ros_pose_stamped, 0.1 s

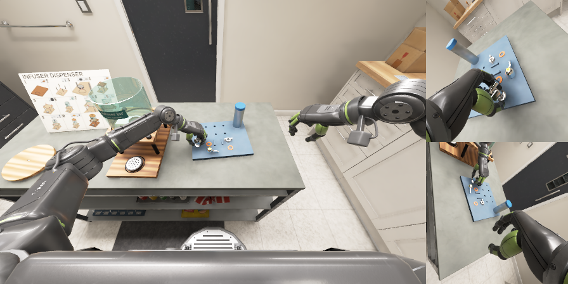R 411 -295 242, 13 -12 -98, 70 71 0, 32, tips 15 23 124, 23 70 125, 6 71 125, -10 40 66, -21 39 59. L 533 78 45, 0 0 -100, -31 95 0, 26, tips 15 -26 124, 24 -67 125, 7 -67 125, -10 -41 66, -21 -39 60. Base. Head 0 52. Camera 99 -1 599, 62 0 -78, 0 -100 0
right_pose: {position: {x: 0.4112, y: -0.2953, z: 0.2415}, orientation: {x: 0.378, y: 0.921, z: -0.033, w: 0.083}}
right_gripper: {position: 0.0322}
right_thumb: {thumb_x: 0.0150, thumb_y: 0.0234, thumb_z: 0.1240}
right_index: {index_x: 0.0234, index_y: 0.0704, index_z: 0.1252}
right_middle: {middle_x: 0.0058, middle_y: 0.0708, middle_z: 0.1249}
right_ring: {ring_x: -0.0098, ring_y: 0.0401, ring_z: 0.0663}
right_little: {little_x: -0.0213, little_y: 0.0392, little_z: 0.0595}
left_pose: {position: {x: 0.5325, y: 0.0776, z: 0.0454}, orientation: {x: -0.156, y: 0.988, z: 0.002, w: 0.002}}
left_gripper: {position: 0.0258}
left_thumb: {thumb_x: 0.0150, thumb_y: -0.0264, thumb_z: 0.1241}
left_index: {index_x: 0.0239, index_y: -0.0668, index_z: 0.1251}
left_middle: {middle_x: 0.0067, middle_y: -0.0674, middle_z: 0.1250}
left_ring: {ring_x: -0.0097, ring_y: -0.0406, ring_z: 0.0657}
left_little: {little_x: -0.0211, little_y: -0.0387, little_z: 0.0595}
base: {forward: 0.0000, left: 0.0000, turn_left: 0.000}
head: {pan: 0.001, tilt: 0.899}

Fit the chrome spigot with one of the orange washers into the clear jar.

right_pose: {position: {x: 0.4113, y: -0.2953, z: 0.2414}, orientation: {x: 0.378, y: 0.921, z: -0.034, w: 0.083}}
right_gripper: {position: 0.0321}
right_thumb: {thumb_x: 0.0149, thumb_y: 0.0227, thumb_z: 0.1240}
right_index: {index_x: 0.0241, index_y: 0.0710, index_z: 0.1245}
right_middle: {middle_x: 0.0059, middle_y: 0.0709, middle_z: 0.1249}
right_ring: {ring_x: -0.0098, ring_y: 0.0402, ring_z: 0.0658}
right_little: {little_x: -0.0207, little_y: 0.0392, little_z: 0.0589}
left_pose: {position: {x: 0.5325, y: 0.0778, z: 0.0451}, orientation: {x: -0.156, y: 0.988, z: 0.002, w: 0.002}}
left_gripper: {position: 0.0181}
left_thumb: {thumb_x: 0.0150, thumb_y: -0.0304, thumb_z: 0.1241}
left_index: {index_x: 0.0238, index_y: -0.0628, index_z: 0.1251}
left_middle: {middle_x: 0.0067, middle_y: -0.0624, middle_z: 0.1250}
left_ring: {ring_x: -0.0098, ring_y: -0.0406, ring_z: 0.0656}
left_little: {little_x: -0.0210, little_y: -0.0389, little_z: 0.0586}
base: {forward: 0.0000, left: 0.0002, turn_left: 0.000}
head: {pan: 0.000, tilt: 0.898}
